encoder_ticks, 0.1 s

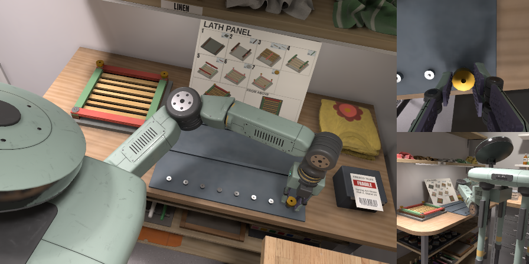R joints 21 111 87 81 70 96 -103, 473 -510 852, 0 0 -100, -2 -100 0, 27. Torso joints 503. Base. Camera -45 -306 1682, 62 12 -77, 28 -96 8
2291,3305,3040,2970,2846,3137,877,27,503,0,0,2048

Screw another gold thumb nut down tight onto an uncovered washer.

2282,3335,3021,2959,2820,3162,851,18,503,0,0,2048
